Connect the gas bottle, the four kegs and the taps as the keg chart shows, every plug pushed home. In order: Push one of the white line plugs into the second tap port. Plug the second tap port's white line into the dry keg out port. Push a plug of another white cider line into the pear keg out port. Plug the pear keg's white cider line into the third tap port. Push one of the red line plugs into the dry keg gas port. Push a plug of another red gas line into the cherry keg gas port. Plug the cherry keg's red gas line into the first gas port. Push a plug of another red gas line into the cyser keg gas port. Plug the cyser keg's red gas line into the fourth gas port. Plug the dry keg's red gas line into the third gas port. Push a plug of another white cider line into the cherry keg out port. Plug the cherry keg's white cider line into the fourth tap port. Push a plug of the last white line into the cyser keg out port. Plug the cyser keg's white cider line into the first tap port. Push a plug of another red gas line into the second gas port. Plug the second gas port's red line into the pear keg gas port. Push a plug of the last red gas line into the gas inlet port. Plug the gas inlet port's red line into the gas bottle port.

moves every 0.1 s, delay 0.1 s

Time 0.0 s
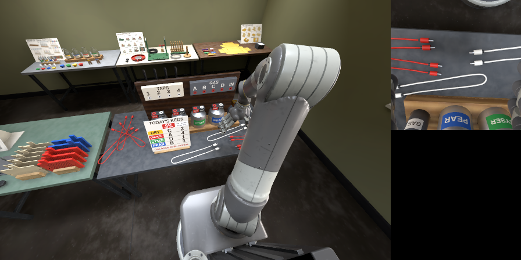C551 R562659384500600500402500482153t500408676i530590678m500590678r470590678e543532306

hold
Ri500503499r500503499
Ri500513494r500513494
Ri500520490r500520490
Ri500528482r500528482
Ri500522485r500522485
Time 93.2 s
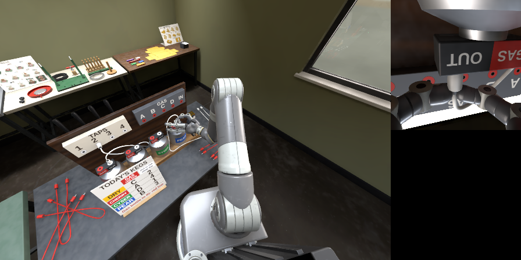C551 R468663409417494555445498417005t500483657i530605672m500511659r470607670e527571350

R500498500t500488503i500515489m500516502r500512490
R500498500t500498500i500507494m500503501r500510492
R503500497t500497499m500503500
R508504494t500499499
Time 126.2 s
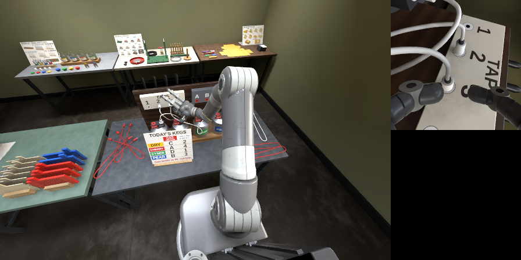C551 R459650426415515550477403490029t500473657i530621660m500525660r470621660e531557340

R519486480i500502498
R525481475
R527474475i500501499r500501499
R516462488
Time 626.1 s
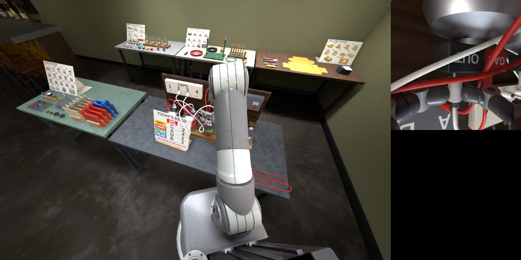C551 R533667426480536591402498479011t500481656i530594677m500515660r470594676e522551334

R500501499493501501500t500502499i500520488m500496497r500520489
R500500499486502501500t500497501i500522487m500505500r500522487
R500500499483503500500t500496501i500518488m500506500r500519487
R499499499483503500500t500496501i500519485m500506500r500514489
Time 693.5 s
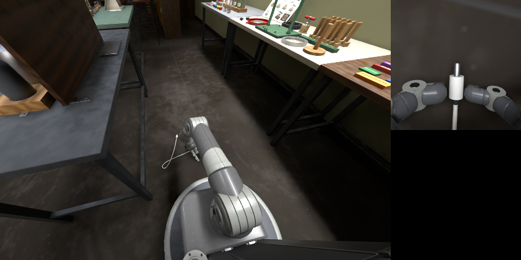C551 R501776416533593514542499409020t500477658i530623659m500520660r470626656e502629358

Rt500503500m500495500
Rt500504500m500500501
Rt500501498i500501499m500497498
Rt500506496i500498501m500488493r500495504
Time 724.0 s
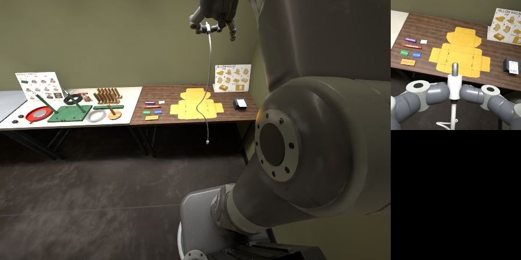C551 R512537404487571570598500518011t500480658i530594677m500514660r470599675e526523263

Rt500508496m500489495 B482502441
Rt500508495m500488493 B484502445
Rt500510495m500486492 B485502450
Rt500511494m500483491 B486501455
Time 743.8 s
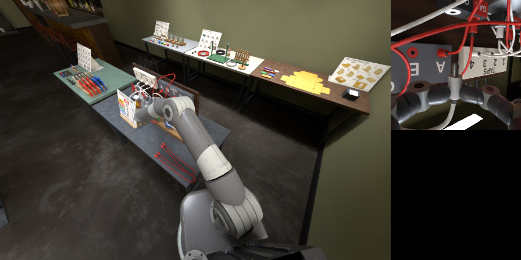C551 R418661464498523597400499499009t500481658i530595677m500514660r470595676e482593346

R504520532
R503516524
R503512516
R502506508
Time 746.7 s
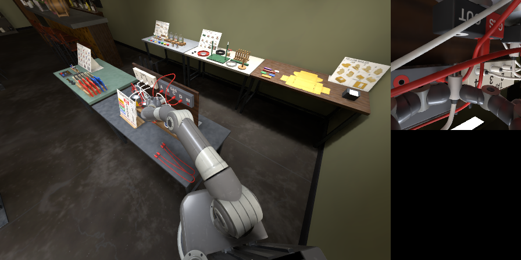C551 R419671478498523597400498498010t500481658i530594676m500514660r470594676e482608349

hold
hold
hold
hold
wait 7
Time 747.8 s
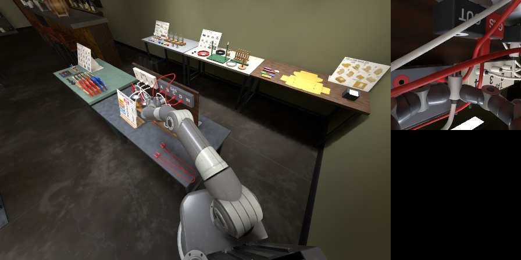C551 R419671478498523597400498498010t500481658i530594676m500514660r470594676e482608349

hold
hold
hold
hold
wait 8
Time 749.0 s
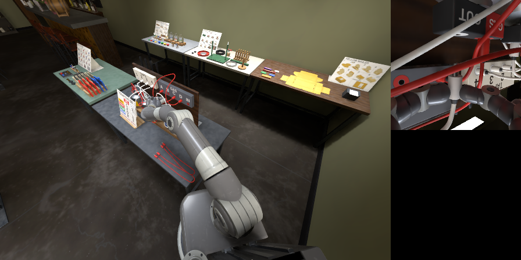C551 R419671478498523597400498498010t500481658i530594676m500514660r470594676e482608349

hold
hold
hold
hold
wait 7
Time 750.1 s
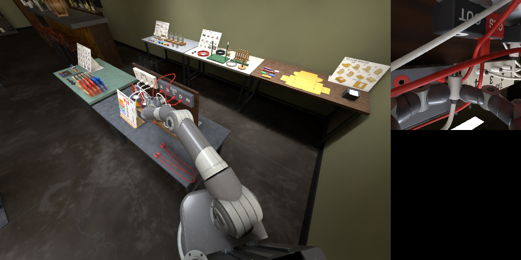C551 R419671478498523597400498498010t500481658i530594676m500514660r470594676e482608349

hold
hold
hold
hold
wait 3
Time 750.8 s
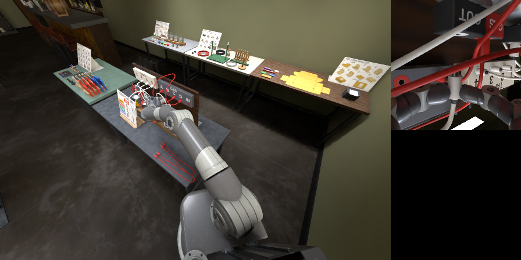C551 R419671478498523597400498498010t500481658i530594676m500514660r470594676e482608349

hold
hold
hold
hold
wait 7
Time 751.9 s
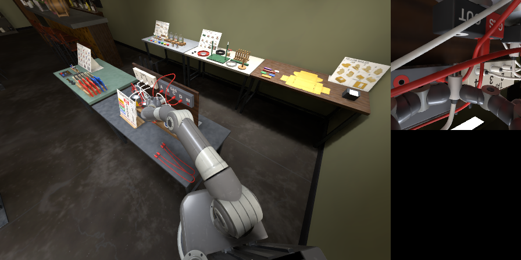C551 R419671478498523597400498498010t500481658i530594676m500514660r470594676e482608349

hold
hold
hold
hold
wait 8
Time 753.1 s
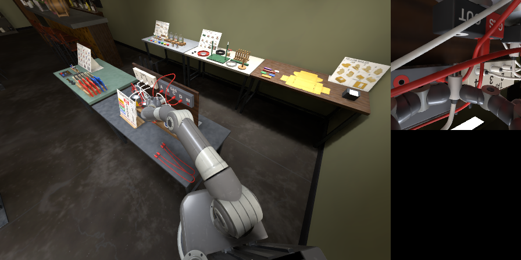C551 R419671478498523597400498498010t500481658i530594676m500514660r470594676e482608349

hold
hold
hold
hold
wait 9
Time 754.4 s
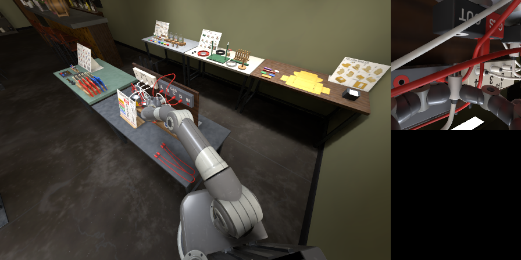C551 R419671478498523597400498498010t500481658i530594676m500514660r470594676e482608349

hold
hold
hold
hold
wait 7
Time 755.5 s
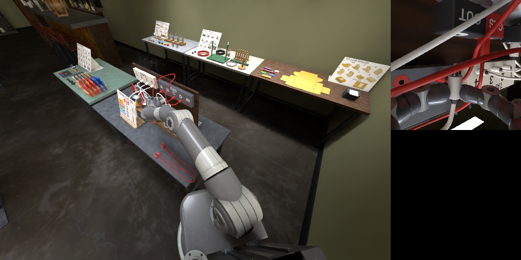C551 R419671478498523597400498498010t500481658i530594676m500514660r470594676e482608349

hold
hold
hold
hold
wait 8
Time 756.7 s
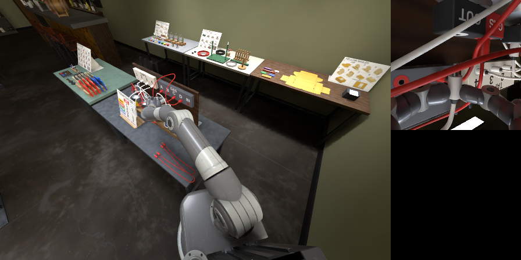C551 R419671478498523597400498498010t500481658i530594676m500514660r470594676e482608349

hold
hold
hold
hold
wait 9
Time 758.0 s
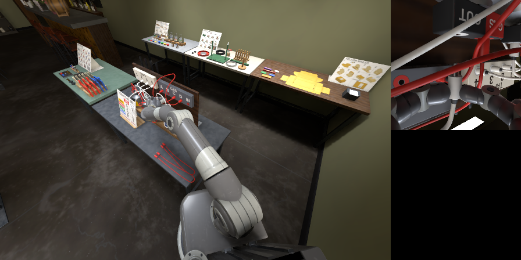C551 R419671478498523597400498498010t500481658i530594676m500514660r470594676e482608349

hold
hold
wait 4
R501506499499500499500
R501513499
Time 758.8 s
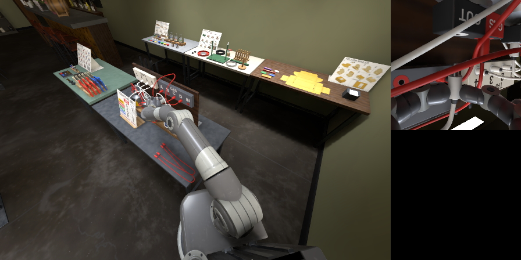C551 R419671478498523597400498498010t500481658i530594676m500514660r470594676e482608349

R500516499499499499500
R499515499e500511502
R500511499t500508496m500487494e500510502
R501508500t500509495i500501500m500485492e500507501
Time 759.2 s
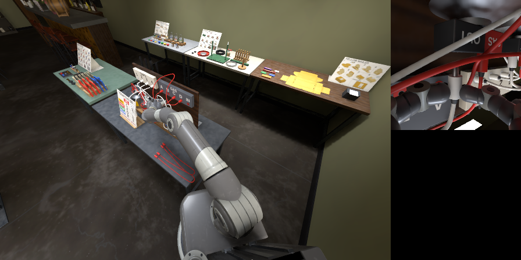C551 R419677477497524597400499498010t500481658i530594676m500514660r470594676e481611349

R500506500t500511494m500483490e499504499
R500506500t500512494m500481489e496504498
R500506499t500514492m500479487e495504498
R500507499t500515491m500476485e494504497
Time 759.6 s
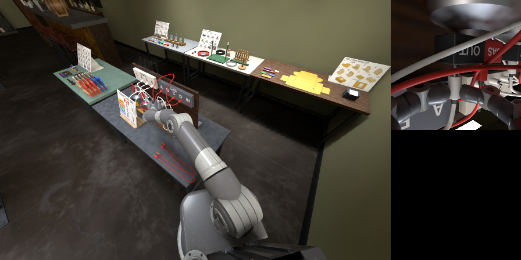C551 R419680478497524597400500497010t500481658i530595676m500514660r470594676e480614349

R500506500e495505498
R500507499e499505500
hold
R500506500
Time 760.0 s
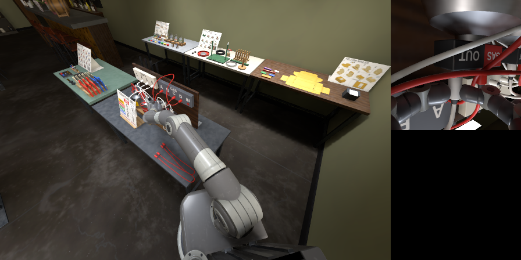C551 R419681478497524597400500497010t500482658i530595676m500514660r470594676e479615348

hold
hold
hold
R500506499
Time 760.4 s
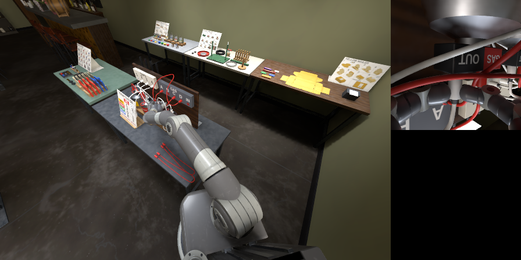C551 R419682478497524597400500497010t500482658i530595676m500514660r470594676e479616348

R500509499
R500512499
R500514499
R500516499
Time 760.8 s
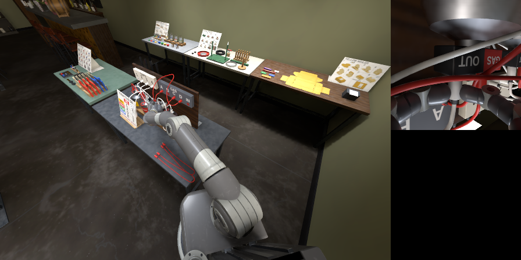C551 R419683478497524597400500497010t500482658i530595676m500514660r470594676e479617349

R500517499
R500516500
R500514499
R500508499
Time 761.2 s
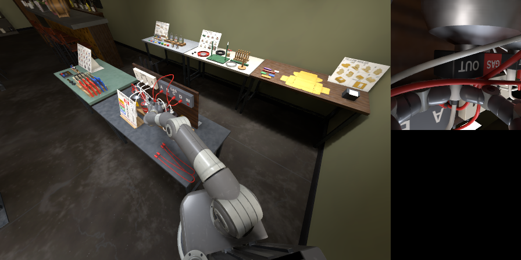C551 R419684478497524597400500497010t500482657i530595676m500515660r470594676e478618349

R500502499
R500500499
hold
hold
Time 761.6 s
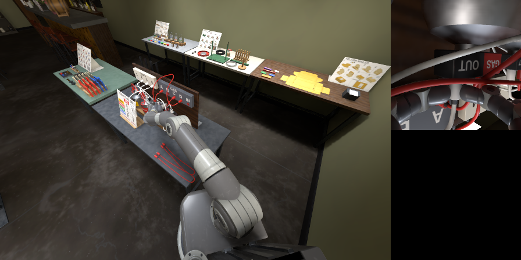C551 R419683477497525597400500497010t500482658i530595676m500514660r470594676e479616348

R500499500500500500500t500513493i500502499m500479487r500503499
R500498500t500504497i500514492m500491494r500513493
Rt500495501i500520488m500505499r500525485
R501497500t500491502i500521487m500510500
R501496500t500491502i500519486m500511500r500515490
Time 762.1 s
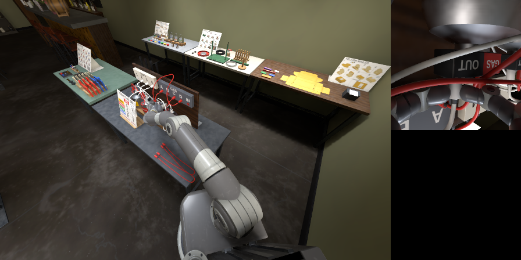C551 R419683477497525597400500497013t500480658i530609668m500516659r470611667e479616348

R500497499t500492500i500511491r500510493
R499495494t500494499i500507494m500503500
R497491487i500503498
R495487481t500497499m500499500
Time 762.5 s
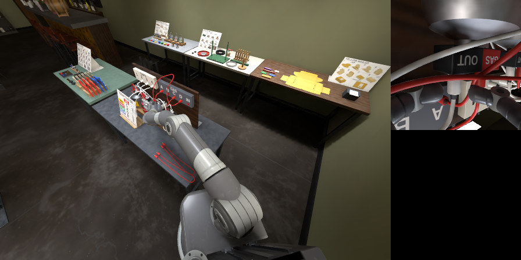C551 R419682476498525597400500497030t500472658i530623658m500525660r470624658e479614348

R494485477r500501499
R491480471t500499500
R489475464t500500501e496464488
R488471460t500501500r500502498e497463486
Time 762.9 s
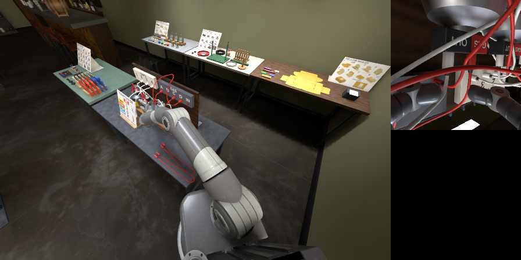C551 R415673464496525597400500496031t500470657i530625657m500525660r470623658e478596343

R487471459
R486470460t500502500
R486471461
R488474464t500502500
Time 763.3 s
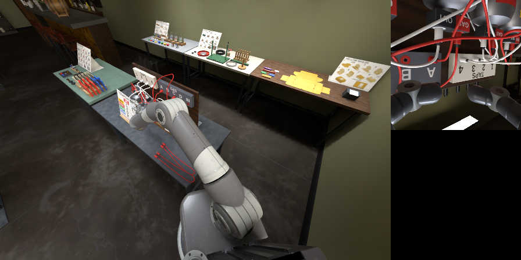C551 R410662448496525597400500496030t500471658i530625657m500525660r470623659e476584338

R489477467
R490481472
R491485477
R495492487
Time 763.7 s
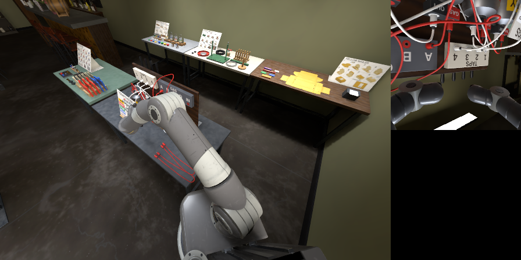C551 R405652434497525597400500497029t500473658i530625657m500525660r470623659e475573330

hold
R501500501
hold
hold
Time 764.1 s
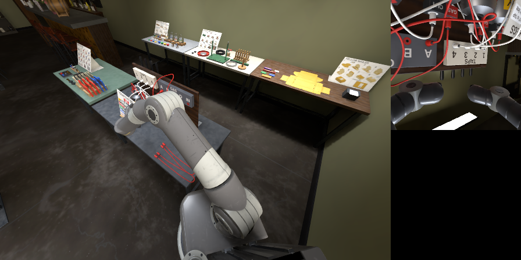C551 R403650430497525597400500497029t500473658i530625657m500525660r470623659e474571328

hold
hold
R509498493497502497500
R519495484494505493500
R529490474489508487500e513476490
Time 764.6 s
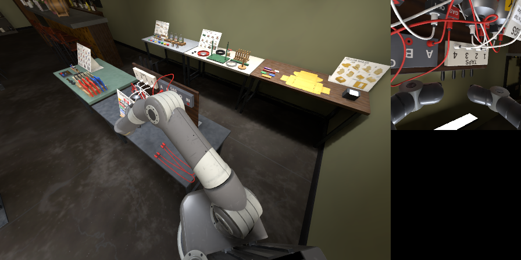C551 R406649428500528596400503499029t500473658i530625657m500525660r470623659e476567326

R536488468482509481500
R539487466477508480500
R539486465474506482500
R541485465471503484500
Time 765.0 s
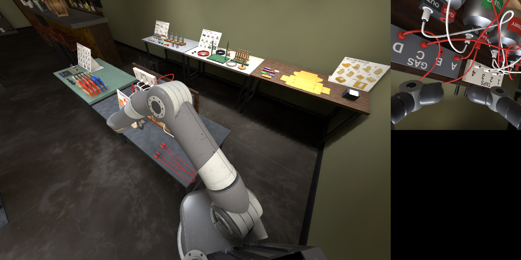C551 R420645416518546587404527505029t500473658i530625657m500525660r470623659e482558322

R543483466469501487500
R544482466468499491500
R545482467468497495500e544476494
R545483467469497500500
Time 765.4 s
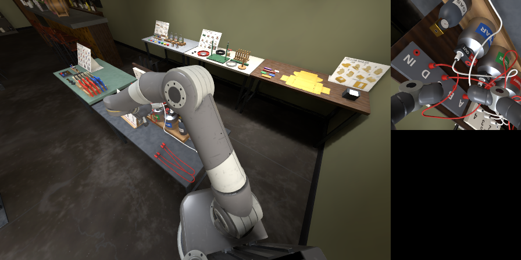C551 R441638398530577556412544486029t500473658i530625657m500525660r470623659e502542316

R546485469470499505500
R542491474474507512500
R537497480478516516500
R532504485481520516500
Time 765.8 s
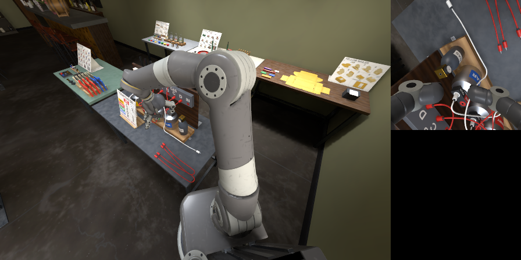C551 R457634386522594525408529473029t500473658i530625657m500524660r470623659e516536312

R527507487483519515500
R522505488488514512500
R518502489493508507500
R510500493496504503500
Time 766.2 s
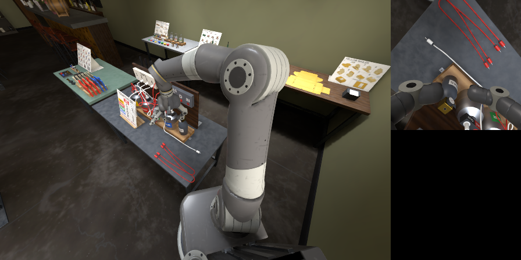C551 R470636378502600498400502495029t500473658i530625657m500524660r470623659e528533307

R503500498
hold
hold
B500500501
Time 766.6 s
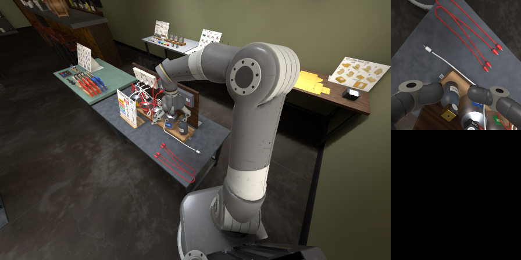C551 R472636377500600496400500497029t500473658i530625657m500524660r470623659e529532307

B500500504
B500500510
B500500516
B500500523
